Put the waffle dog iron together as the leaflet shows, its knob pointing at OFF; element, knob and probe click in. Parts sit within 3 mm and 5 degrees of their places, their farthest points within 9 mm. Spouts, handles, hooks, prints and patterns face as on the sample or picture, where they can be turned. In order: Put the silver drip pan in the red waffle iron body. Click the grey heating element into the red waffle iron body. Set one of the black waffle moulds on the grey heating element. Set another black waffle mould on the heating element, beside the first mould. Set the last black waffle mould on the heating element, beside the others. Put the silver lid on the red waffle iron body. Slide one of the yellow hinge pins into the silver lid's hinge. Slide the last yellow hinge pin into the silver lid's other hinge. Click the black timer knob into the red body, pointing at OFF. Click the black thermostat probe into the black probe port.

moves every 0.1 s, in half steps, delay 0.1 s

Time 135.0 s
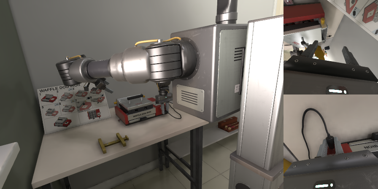C515 R528607496501600499410501456022e578511516 L438559513547562563462450578080e426516411

R484500533
R489498524
hold
hold
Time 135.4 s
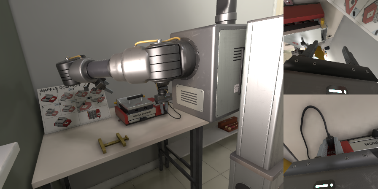C515 R527607499501600499410501456022e578511515 L438559514547562563462450578080e426516411

hold
R495498511
R498498506
R500498500
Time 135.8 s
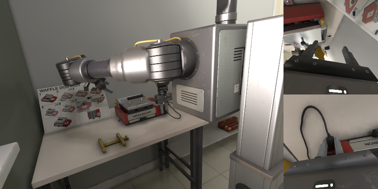C515 R527607499501600499410501456022e578511516 L438559514547562563462450578080e426516411

R502498499
R503498497
hold
hold
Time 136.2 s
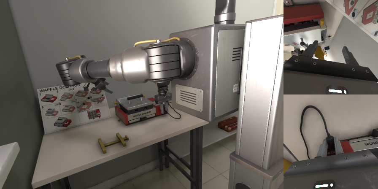C515 R527607499500600500410500456022e578511516 L438560514548562563462450578080e426516411

R501498498
hold
hold
hold
R502498499500500500514
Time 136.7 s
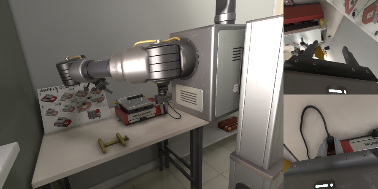C515 R527607499500600500410500457022e578511516 L438560514547562563462450578080e426516411

hold
hold
hold
hold
